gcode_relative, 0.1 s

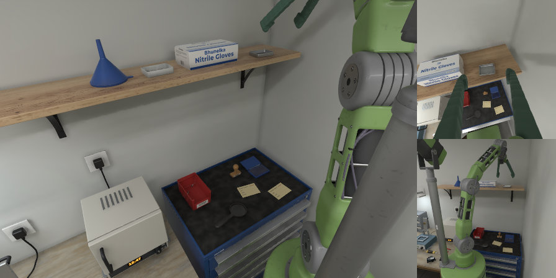R 566 -259 800, 70 -10 -71, -14 -99 0, 126. Camera -42 421 902, 72 -42 -55, -53 -85 -3

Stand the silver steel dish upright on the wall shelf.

M2
